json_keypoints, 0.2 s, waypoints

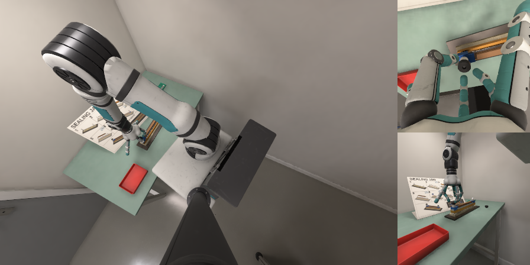R 455 144 108, 0 0 -100, -86 -51 0, 41, tips 0 -29 147, 110 -36 132, 17 23 146, -16 23 147, -113 -36 129. Base. Camera -25 143 927, 21 -29 -93, -81 -59 0
{"arm": {"points": [455.0, 144.3, 227.7, 481.0, 159.9, 107.7, 428.8, 128.6, 107.7], "thumb": [0.0, -28.5, 146.7], "index": [110.1, -35.6, 131.7], "middle": [16.8, 22.9, 146.5], "ring": [-16.4, 23.2, 146.7], "little": [-112.8, -36.4, 129.1]}, "base": [0.0, 0.0, 0.000]}

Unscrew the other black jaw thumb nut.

{"arm": {"points": [454.4, 144.1, 216.7, 480.7, 159.9, 96.7, 428.2, 128.4, 96.7], "thumb": [0.0, -28.6, 146.7], "index": [113.0, -36.8, 128.5], "middle": [16.6, 23.5, 146.5], "ring": [-16.4, 23.3, 146.6], "little": [-112.9, -36.4, 129.0]}, "base": [-0.1, 0.0, 0.000]}
